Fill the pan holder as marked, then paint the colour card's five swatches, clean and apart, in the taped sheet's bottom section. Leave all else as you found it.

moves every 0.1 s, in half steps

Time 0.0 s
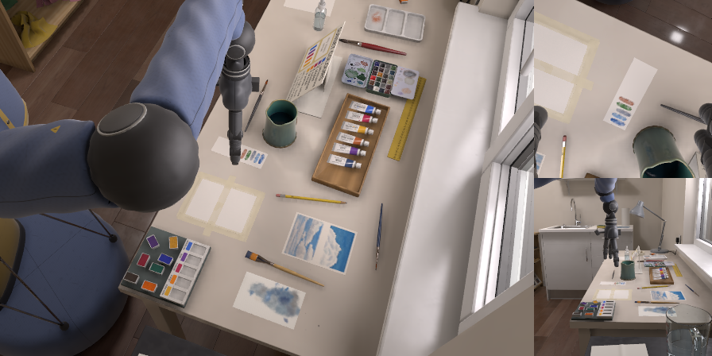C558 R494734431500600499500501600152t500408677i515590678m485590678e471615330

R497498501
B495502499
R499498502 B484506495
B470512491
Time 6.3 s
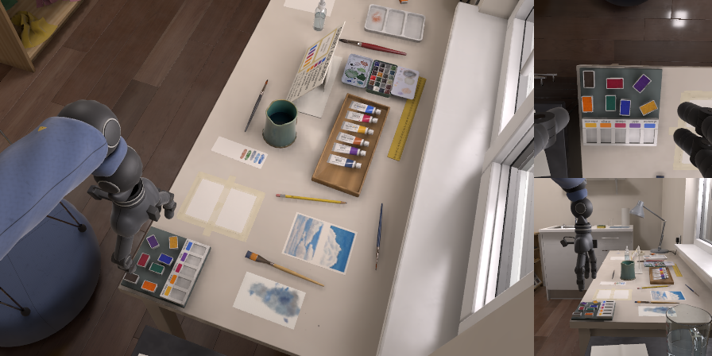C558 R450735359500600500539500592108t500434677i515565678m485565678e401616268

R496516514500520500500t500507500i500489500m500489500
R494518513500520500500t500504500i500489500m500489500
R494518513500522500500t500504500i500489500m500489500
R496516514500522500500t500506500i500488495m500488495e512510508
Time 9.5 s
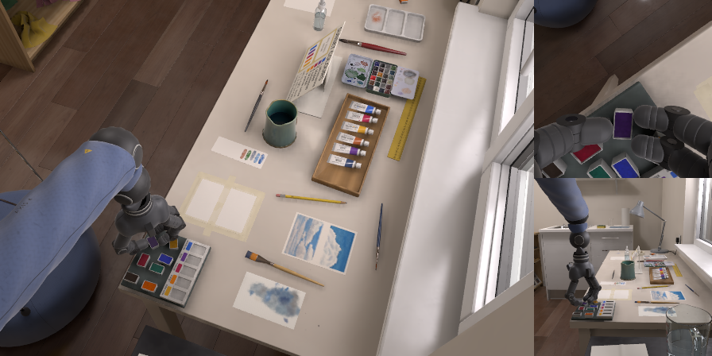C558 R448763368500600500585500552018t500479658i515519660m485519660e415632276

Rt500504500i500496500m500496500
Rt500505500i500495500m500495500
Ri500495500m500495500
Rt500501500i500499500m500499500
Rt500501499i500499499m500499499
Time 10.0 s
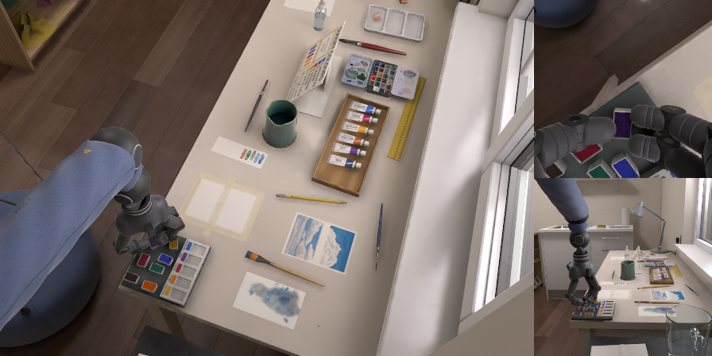C558 R448763368500600500585500552012t500482659i515516661m485516661e415632276

hold
Rt500502499i500498499m500498499
hold
hold
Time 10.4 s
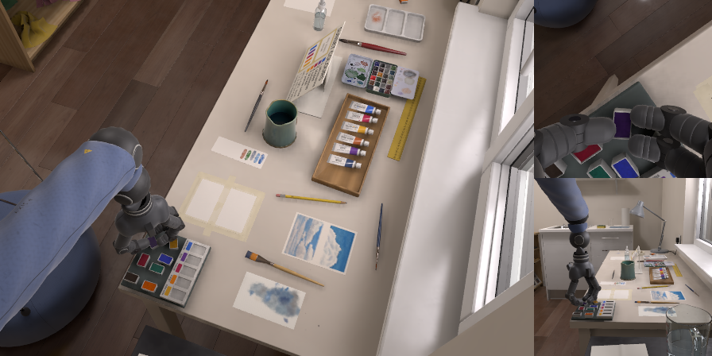C558 R448763368500600500585500552012t500482659i515516660m485516660e415632276

R497484501
R499472502
R507466499500494500500
R517470492499484502500
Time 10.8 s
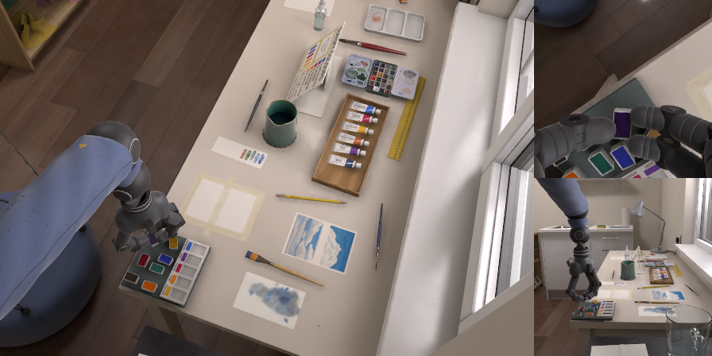C558 R449758368500600500583500555012t500482659i515516660m485516660e414630275

R539482483499466502500
R561494474498448499500e497492501
R573498468499438497500e498492504
R577496468499436497500e502494505
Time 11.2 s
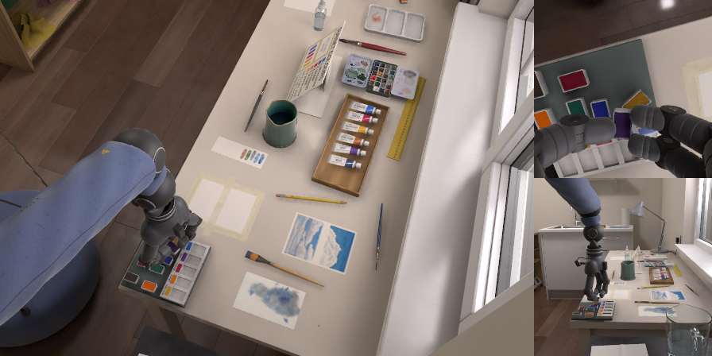C558 R462757362500600500557500582012t500482659i515516660m485516660e413627275

R564498473500444500500e506500507
R547502480498458499500e506498507
R525510490499476497500
R511514496
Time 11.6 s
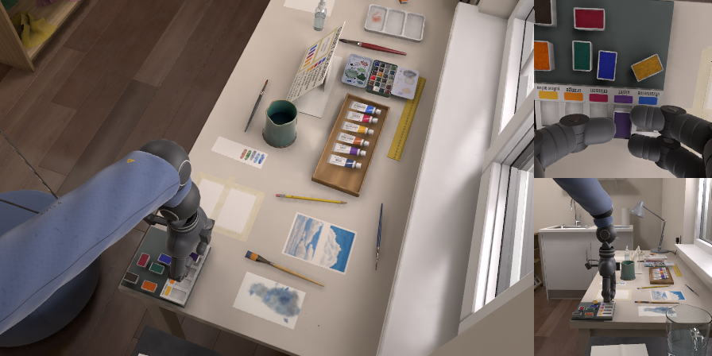C558 R471758358500600500533500594012t500482659i515516660m485516660e414627277

R500510500
hold
hold
hold
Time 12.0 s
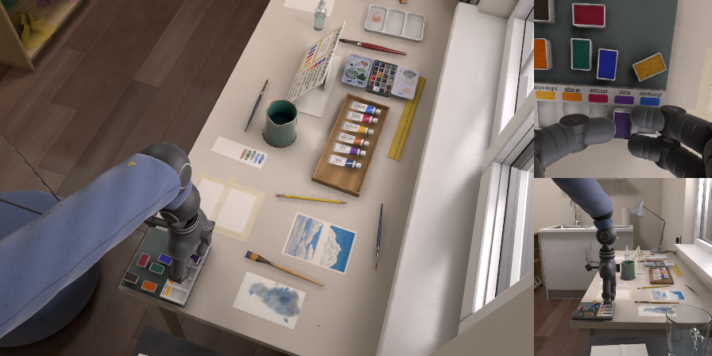C558 R471759358500600500533500594012t500482659i515516660m485516660e415628277

R499500502500498500500
R501502503
R501502503
R499502502
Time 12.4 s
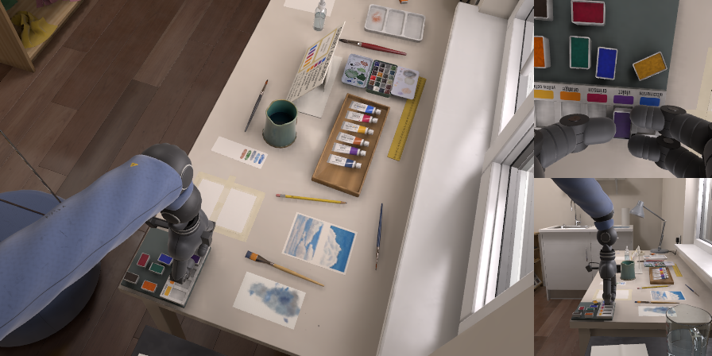C558 R472760358500600500532500595012t500482659i515516660m485516660e415628277

R499504502
R498506504i500499500m500499500
Rt500501500
Rt500499500i500501500m500501500
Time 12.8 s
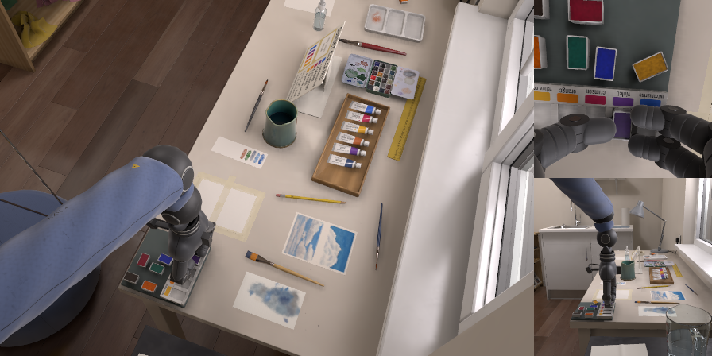C558 R472762358500600500532500595012t500482659i515516661m485516661e416629277

Rt500497500i500502500m500502500
Ri500503500m500503500
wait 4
Rt500501499
hold
hold
hold
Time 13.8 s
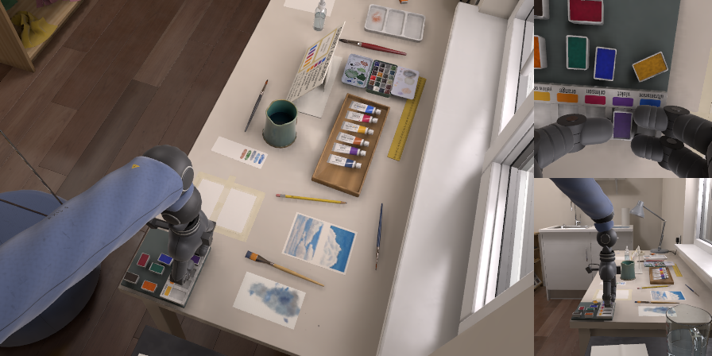C558 R472762358500600500532500595017t500480658i515519661m485519661e416629277

R497484501
R493472501t500496500i500504499m500504499
R479472501t500494500i500506499m500506499
R461484499i500505500m500505500e484492483
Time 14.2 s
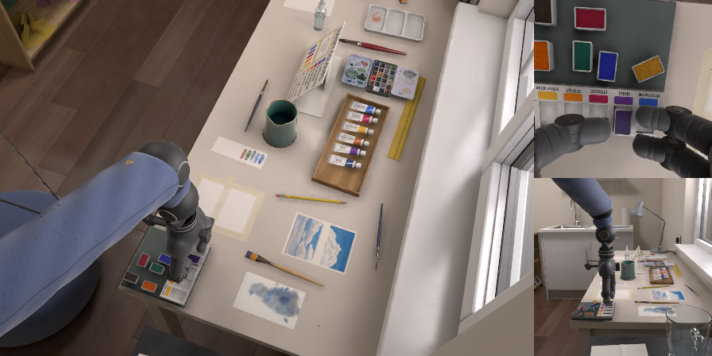C558 R470758358500600500532500595023t500477658i515522660m485522660e414627276

R434496500e480498477
R411504500e475504468
R402504500500498500500e472508465
R407504500e473506467
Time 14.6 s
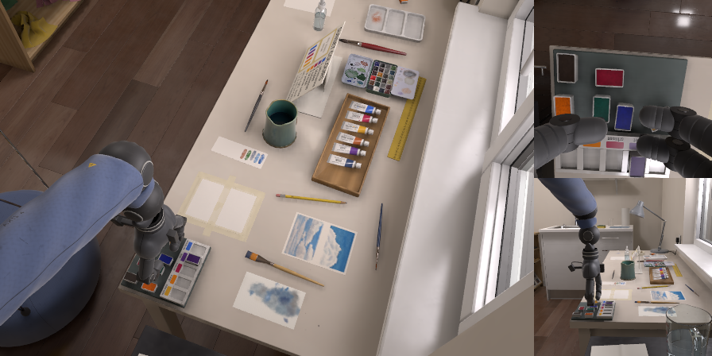C558 R453758358501600500532500595028t500474658i515524660m485524660e408627270

R428502502
R453500502
R477500502
R492500503
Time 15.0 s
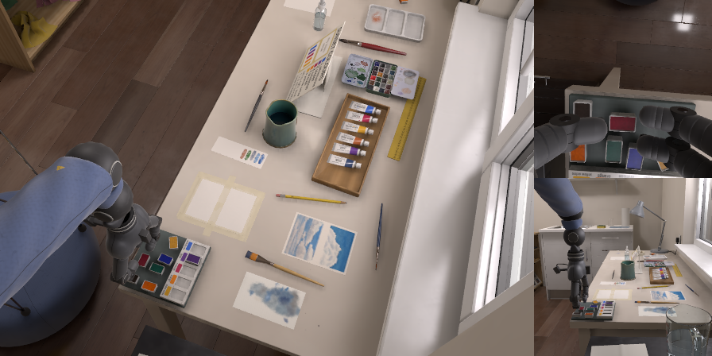C558 R442759358501600500531500595028t500474658i515524660m485524660e406627267

hold
hold
R497504501
R497510501500498500500
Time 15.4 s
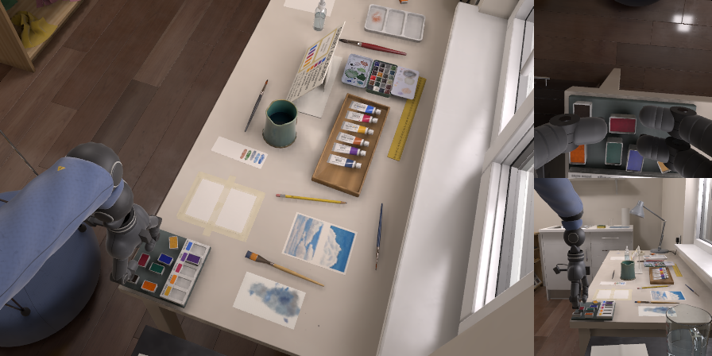C558 R442760358500600500531500595028t500474658i515524660m485524660e406628267

R499514502
R499512502
R499508502
R499504502
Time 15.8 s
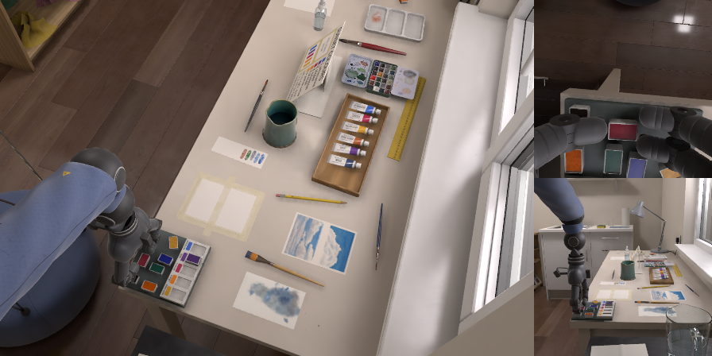C558 R442763358500600500531500595028t500474658i515524660m485524660e407630267

hold
hold
Rt500506501i500496500m500496500
Ri500495500m500495500
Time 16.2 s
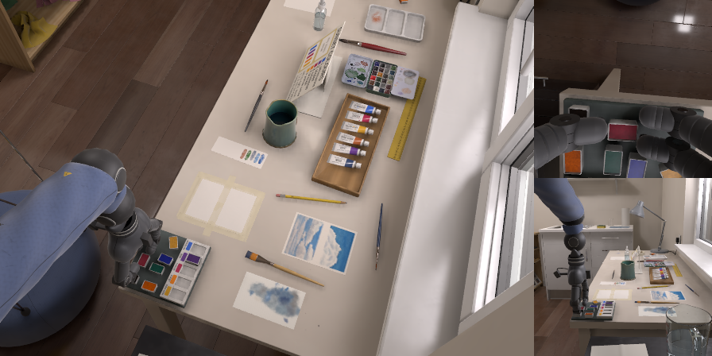C558 R442763358500600500531500595026t500475658i515524660m485524660e407630267

Rt500502500i500498500m500498500
Rt500501499i500500499m500499499
hold
Rt500502499i500499499m500498499
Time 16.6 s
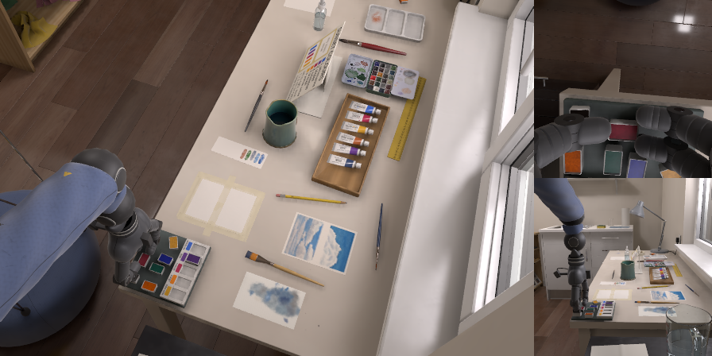C558 R442763358500600500531500595022t500477659i515521660m485522660e407630267

Ri500499500
hold
hold
R496482503
R499466502500498500500
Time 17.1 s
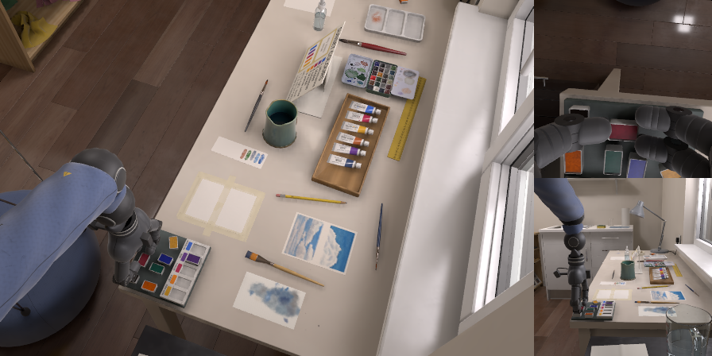C558 R442762358500600500531500595021t500478659i515520659m485522660e407629267

R506464501500488500500e489478499
R515474496500472500500
R528486493498450499500
R539494488498432499500e502494505
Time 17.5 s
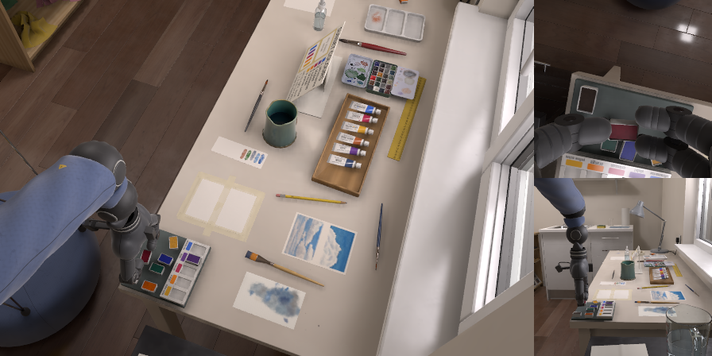C558 R445757357500600500510500599021t500478659i515520659m485522660e405625267

R546496486498422499500e505492509
R546496486500420500500e505492509
R546498486500418500500e505492509
R548498487499416497500e507494512
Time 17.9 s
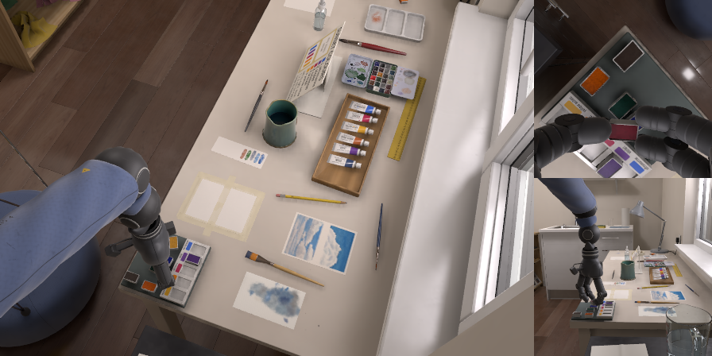C558 R456757353499600500453499588021t500478659i515520659m485522660e406623270

R546498486499416497500e507492512
R546496486499418497500e508496511
R541498488499430497500e509520500
R530500492498444499500e508530493
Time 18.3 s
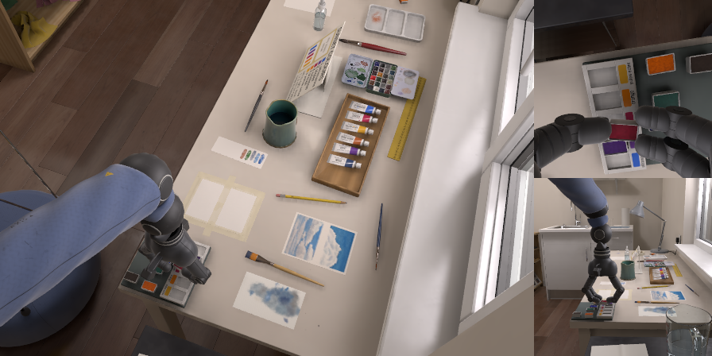C558 R466757350500600500412500548021t500478659i515520659m485522660e408622272

R516510494500466500500e508526497
R507516499501484498500e505516498
R499512502
hold
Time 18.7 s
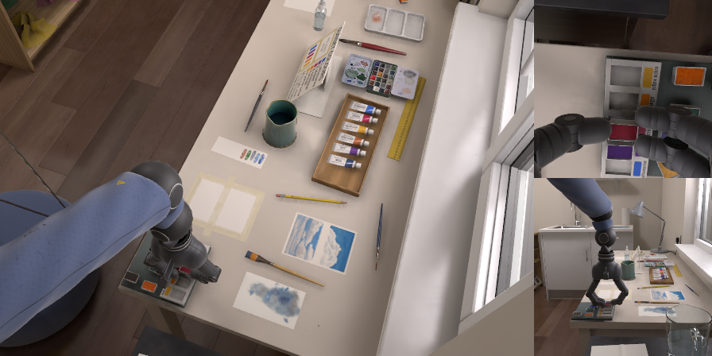C558 R468760349500600500405500532021t500478659i515520659m485522660e409626271

hold
R501498503
hold
R501500503
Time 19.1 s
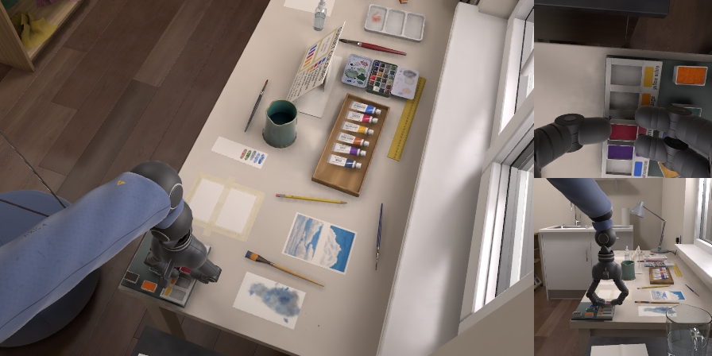C558 R468760349500600500405500532021t500478659i515520659m485522660e409626271

R499502502
R499504502
R499506502
Rt500501500m500499500
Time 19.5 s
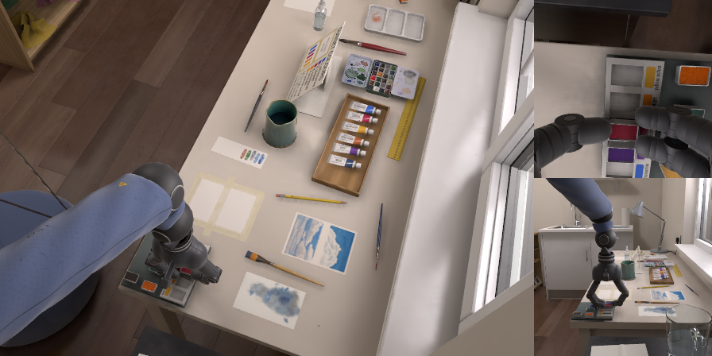C558 R469761349500600500405500533021t500478659i515520659m485522660e410627272

Rt500499500i500501500m500501500
Rt500497500i500503500m500502500
Rm500503500
Ri500503500m500502500
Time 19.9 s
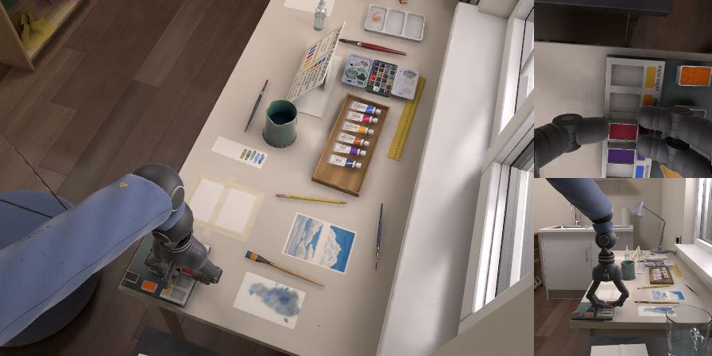C558 R469762349500600500405500533025t500475659i515522660m485524660e410627271

Rt500499500
Rt500499500
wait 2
R496484503
R496472505
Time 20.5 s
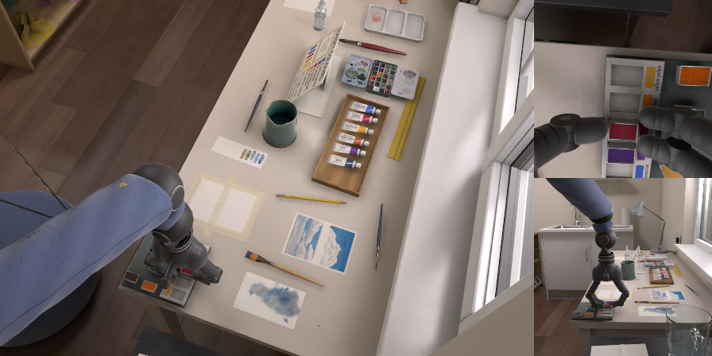C558 R469761349500600500405500533028t500474659i515524660m485525660e410626271

R486474511
R472488522499502502500
R457498535499506502500
R450504545500508500500e510502511
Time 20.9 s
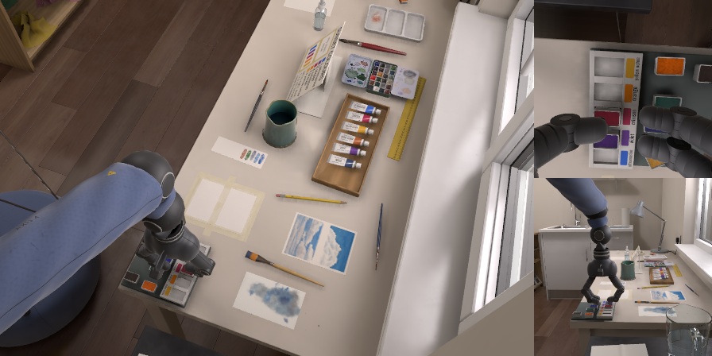C558 R464758353500600500406500534028t500474659i515524660m485525660e409625272

R454504540500508500500
R465502528
R481500513500502500500
hold
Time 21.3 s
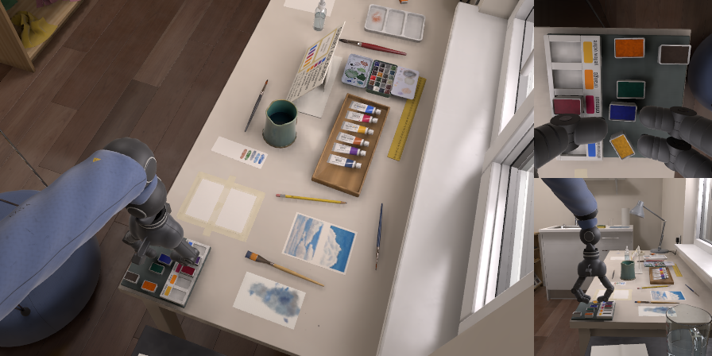C558 R456759359500600500407500538028t500474659i515524660m485525660e411625274

R499498502
hold
hold
R499504502500502500500
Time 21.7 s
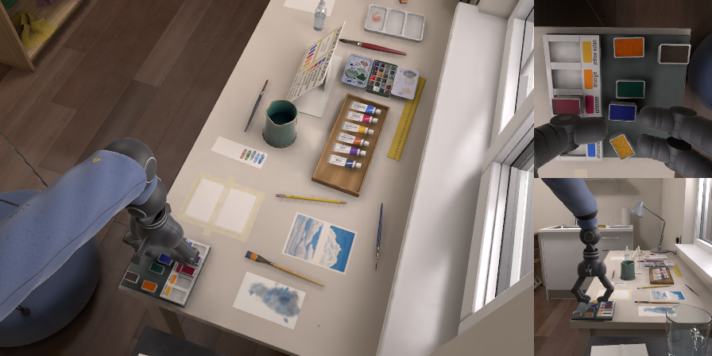C558 R456759360500600500408500538028t500474659i515524660m485525660e411625274

R501512503
R499516502
R499512502
R499508502
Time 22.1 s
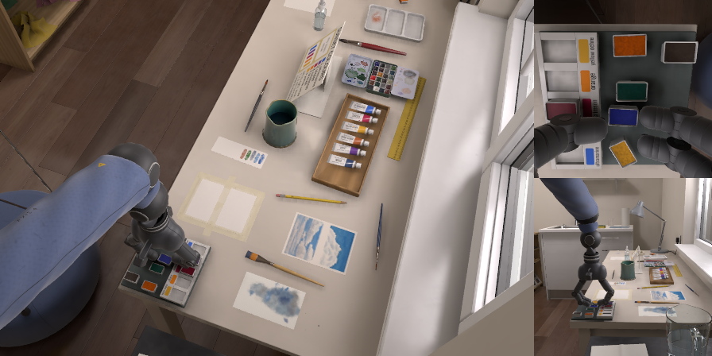C558 R457763360500600500408500539028t500474659i515524660m485525660e412627274

R498504504
hold
R497500501
Rt500504501i500496501m500495500
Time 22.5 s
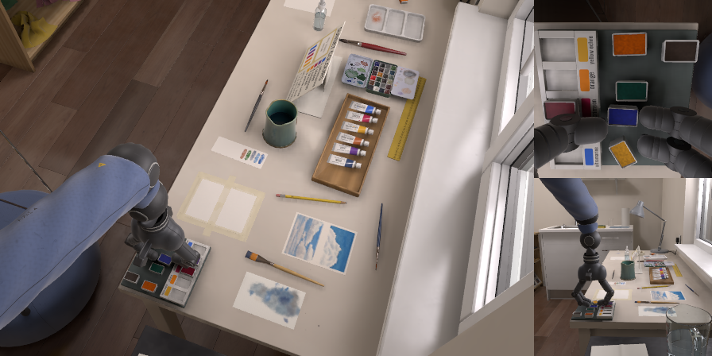C558 R457763360500600500408500539028t500474658i515524660m485525660e412627274

Rt500505500
Ri500495500m500495499
Rt500501499i500499499m500499499
hold
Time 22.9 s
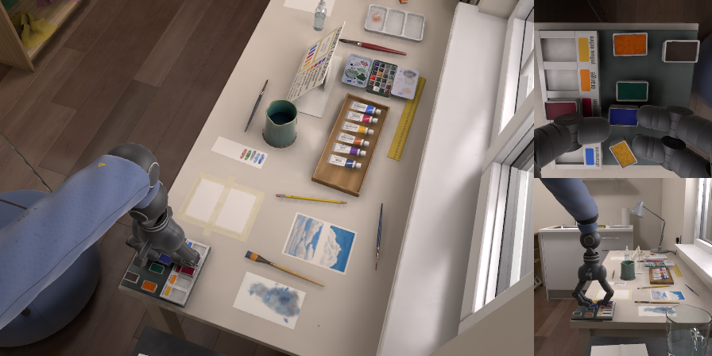C558 R457763360501600500408501539022t500477659i515522661m485520660e412627274

Rt500502499i500498499m500500499
Rm500499500
hold
Ri500498499
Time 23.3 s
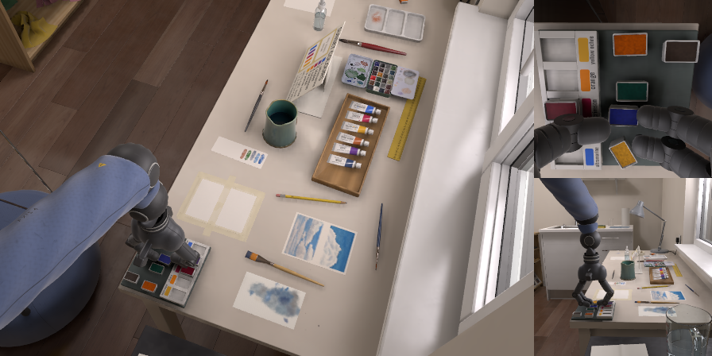C558 R457763360500600500408500539021t500477658i515522660m485520659e412627274

hold
R497498501i500497499
R497486501
R499472502
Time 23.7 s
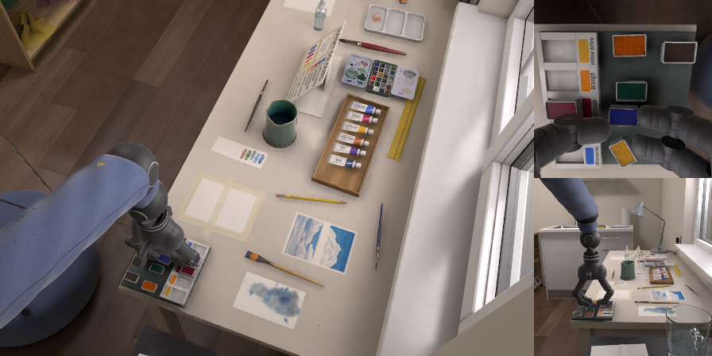C558 R457761360500600500408500539021t500477659i515522661m485520660e412627274

R508466506
R524470511500498500500e503482512
R548482520500496500500
R566492529500494500500
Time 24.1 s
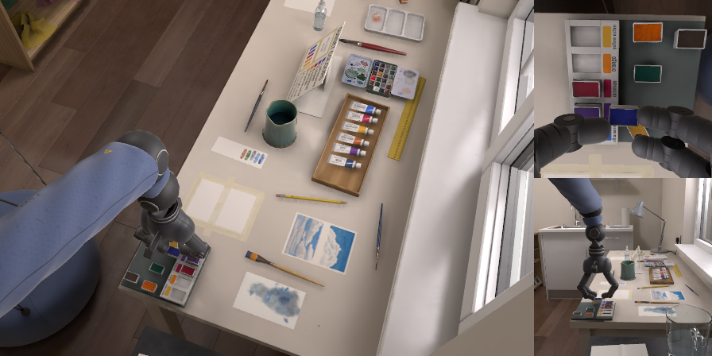C558 R464757362500600500407500537021t500477659i515522661m485520660e413623277

R567500527500492500500
R553502523500494500500
R531508515
R510514507e512510512
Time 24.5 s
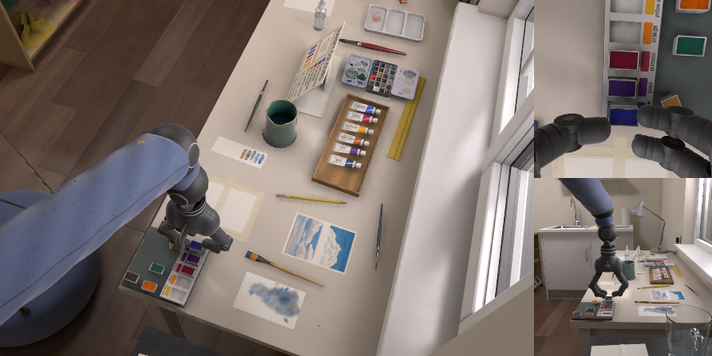C558 R474759366499600500406499534021t500477659i515522661m485520660e419625284

R501512503
R499502502
hold
hold
R500498500
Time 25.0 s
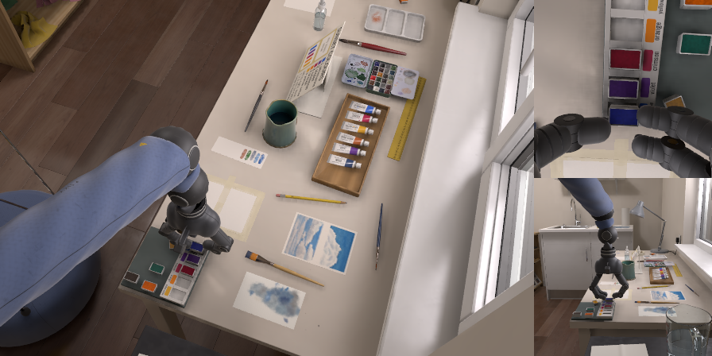C558 R474760366500600500406500534021t500477659i515522661m485520660e420625285

R502498501
hold
R499500502
R497504501
